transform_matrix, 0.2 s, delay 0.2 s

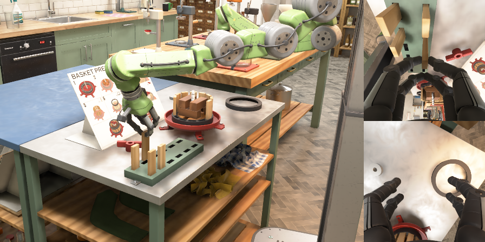R 479 -340 193, 5 -19 -98, -98 -21 -1, 89, tips 19 -52 147, 18 53 147, -18 53 147, -18 -52 147. L 550 428 141, -11 -44 -89, 97 -25 0, 6, tips 18 12 146, 18 -10 146, -18 -5 145, -18 5 145. Base. Camera 87 1549 630, 28 -89 -36, -95 -30 2
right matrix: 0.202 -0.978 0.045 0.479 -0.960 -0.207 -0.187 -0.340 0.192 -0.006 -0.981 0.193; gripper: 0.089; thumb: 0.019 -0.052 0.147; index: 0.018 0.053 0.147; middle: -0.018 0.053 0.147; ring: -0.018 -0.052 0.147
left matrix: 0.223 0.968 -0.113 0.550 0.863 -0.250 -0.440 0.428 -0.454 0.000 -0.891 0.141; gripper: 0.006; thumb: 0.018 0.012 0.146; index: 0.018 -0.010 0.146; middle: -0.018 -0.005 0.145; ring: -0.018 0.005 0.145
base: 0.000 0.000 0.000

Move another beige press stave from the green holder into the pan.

right matrix: 0.202 -0.978 0.045 0.479 -0.961 -0.207 -0.185 -0.340 0.190 -0.006 -0.982 0.193; thumb: 0.019 -0.053 0.147; ring: -0.018 -0.053 0.147
left matrix: 0.047 0.999 -0.025 0.554 0.887 -0.053 -0.459 0.362 -0.460 0.000 -0.888 0.171; gripper: 0.000; thumb: 0.018 -0.005 0.138; index: 0.018 0.014 0.133; middle: -0.018 0.015 0.133; ring: -0.018 -0.015 0.133
